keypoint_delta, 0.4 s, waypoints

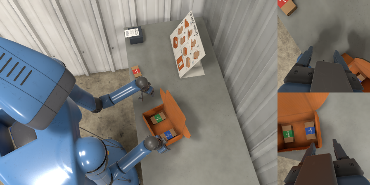R 65 1486 425, 35 91 20, 49 0 -87, 60. L -33 1520 811, 14 97 20, 87 -2 -49, 72. Base. Camera 2404, -6 88 47, 100 6 0

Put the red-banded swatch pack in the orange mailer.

R500500501501501499500500499 L476510586492502532472501478 B500500500
